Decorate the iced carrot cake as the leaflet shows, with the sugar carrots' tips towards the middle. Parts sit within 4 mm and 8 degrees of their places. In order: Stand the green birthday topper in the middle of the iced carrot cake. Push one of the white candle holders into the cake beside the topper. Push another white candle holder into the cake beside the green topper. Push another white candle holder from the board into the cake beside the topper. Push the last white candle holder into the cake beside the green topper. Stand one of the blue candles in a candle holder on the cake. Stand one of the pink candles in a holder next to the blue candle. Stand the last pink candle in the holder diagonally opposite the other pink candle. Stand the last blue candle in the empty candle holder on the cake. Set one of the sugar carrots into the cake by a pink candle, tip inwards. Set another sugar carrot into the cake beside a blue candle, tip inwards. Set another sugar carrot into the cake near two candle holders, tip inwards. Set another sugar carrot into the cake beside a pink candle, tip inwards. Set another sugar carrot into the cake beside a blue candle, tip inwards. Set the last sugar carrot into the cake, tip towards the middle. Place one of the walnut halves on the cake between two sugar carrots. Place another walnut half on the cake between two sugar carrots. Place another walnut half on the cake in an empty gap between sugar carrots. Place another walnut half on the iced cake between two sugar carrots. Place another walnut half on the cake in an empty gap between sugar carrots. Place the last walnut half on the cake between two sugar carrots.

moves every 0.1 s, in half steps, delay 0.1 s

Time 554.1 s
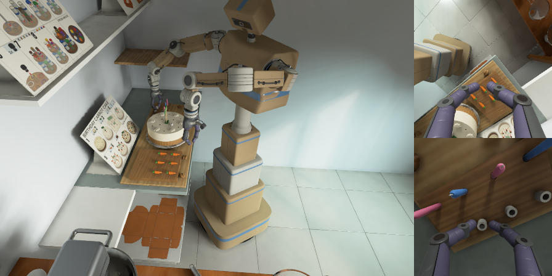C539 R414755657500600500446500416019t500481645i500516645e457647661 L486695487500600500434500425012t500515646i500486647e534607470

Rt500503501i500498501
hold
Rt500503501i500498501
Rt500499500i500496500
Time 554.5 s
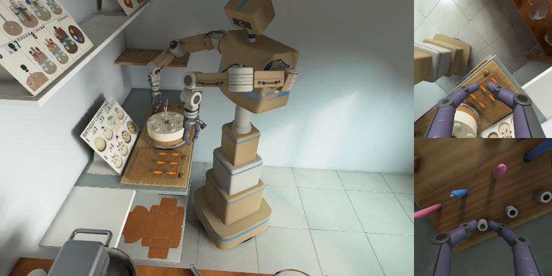C539 R414755657500600500446500416015t500484646i500515646e457647661 L486695487500600500434500425012t500515646i500486647e534607470

Rt500502499i500497499
Rt500504498i500494497
Rt500505498i500496498
Rt500505498i500495498
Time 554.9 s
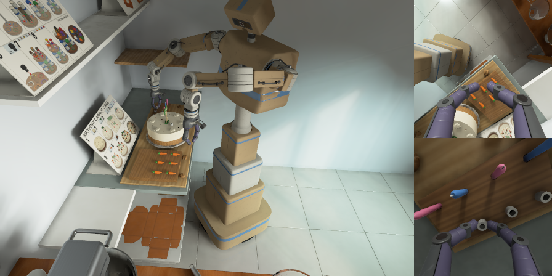C539 R414755657500600500446500416013t500484646i500513646e457646661 L486695487500600500434500425012t500515646i500486647e534607470

Rt500505499
hold
R504492498t500504499
R504474498t500503499i500496499
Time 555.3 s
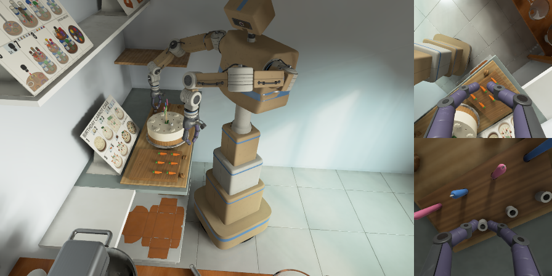C539 R414755657500600500446500416012t500485646i500513646e457647661 L486695487500600500434500425012t500515646i500486647e534607470

R506454497t500502499i500497499
R515438478500490500500
R527428457500478500500i500497499
R541420431500464500500e496438516
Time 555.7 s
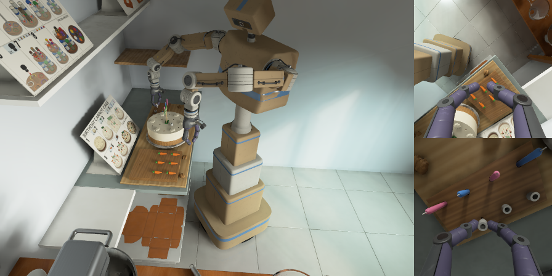C539 R415747656500600500448500415013t500485646i500514646e457640666 L486695487500600500434500425012t500515646i500486647e534607470

R552412414501454499500t500502500e496438504
R556410407501450499500i500498500
R557410405500448497500
R560418405500448497500i500498499
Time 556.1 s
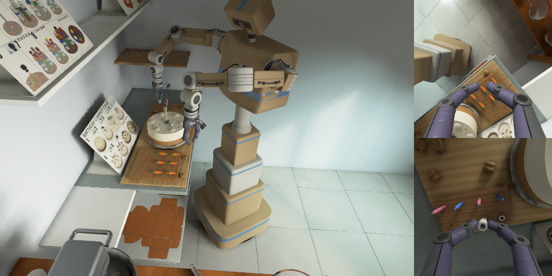C539 R425728637499600500479500402013t500485646i500514647e457626669 L486695487500600500434500425012t500515646i500486647e534607470

R564428401500446497500t500501499i500497499
R574452396501446499500
R584472392501446499500e476482421
R589490392500450497500e477488406
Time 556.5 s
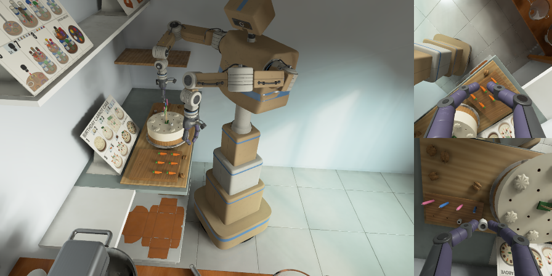C539 R436717619499600500512500401013t500484646i500514647e454621663 L486695487500600500434500425012t500515646i500486647e534607470

R584502392500454497500i500498499
R557524397500466497500
R526546409499482499500
R506548442
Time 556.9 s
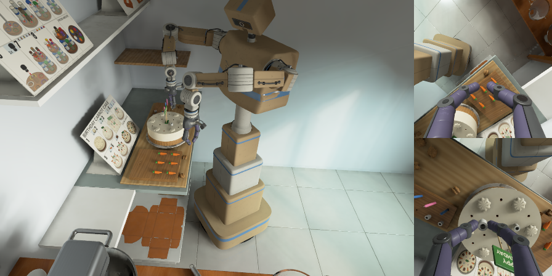C539 R451718597500600501543501410014t500484646i500514646e450621643 L486695487500600500434500425012t500515646i500486647e534607470

R501540473
R500524494
R503508500
hold
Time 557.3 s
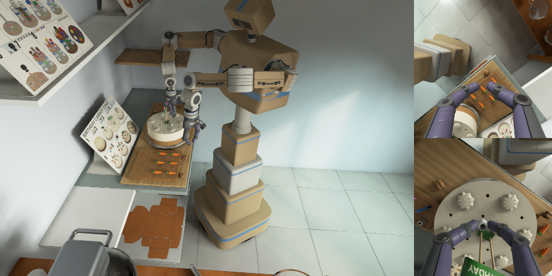C539 R451727589500600500545500411014t500484646i500514646e450627634 L486696487500600500434500425012t500515646i500486647e534607470

hold
hold
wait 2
R500498503
hold
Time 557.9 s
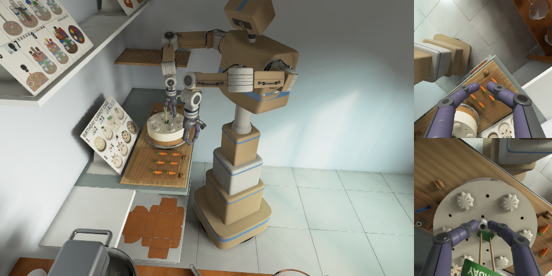C539 R451727589500600500545500411014t500484646i500514646e450628634 L486695487500600500434500425012t500515646i500486647e534607470

hold
hold
R504498501
R507502501
R507506501
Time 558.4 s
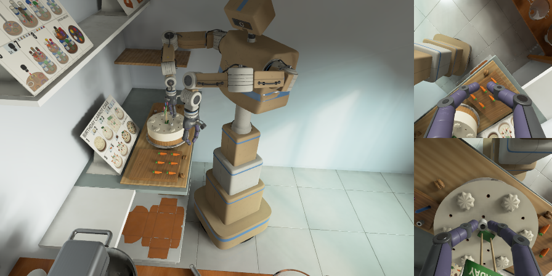C539 R452727590500600500545500411014t500484646i500514646e450628635 L486695487500600500434500425012t500515646i500486647e534607470

R504508501
R504508501
R504508501
R503510500
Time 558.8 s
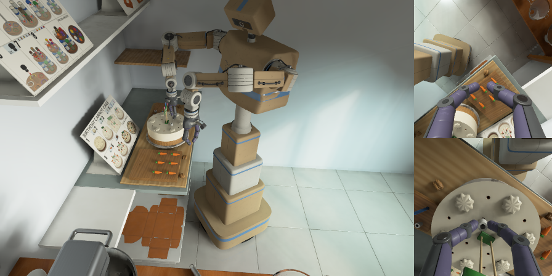C539 R452729590500600500545500411014t500484646i500514646e450629634 L486695487500600500434500425012t500515646i500486647e534607470

R503508500
R503508500
R501508501
R501506501t500501500i500499500
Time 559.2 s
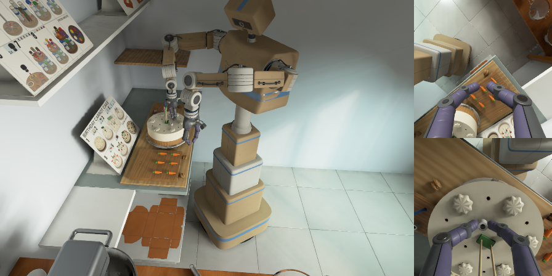C539 R452732589500600500545500411014t500484646i500514646e450631634 L486695487500600500434500425012t500515646i500486647e534607470

Rt500499500i500499500
Rt500498500i500502500
Rt500496500i500505500
Rt500496500
Ri500504500
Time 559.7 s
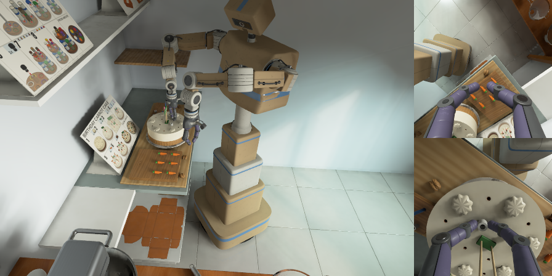C539 R452732590500600500545500411018t500482646i500516646e450631634 L486695487500600500434500425012t500515646i500486647e534607470

hold
hold
Ri500501500
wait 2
R504478501
R502458504501494501500t500498500i500502500
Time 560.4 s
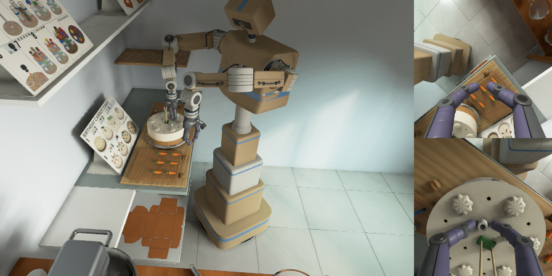C539 R452732590500600500545500411025t500479646i500520646e450631634 L486695487500600500434500425012t500515646i500486647e534607470

R489446517501468501500e495456514
R477450536501438499500t500498500e499454530
R453466566501414499500e501460554
R437486592501404499500
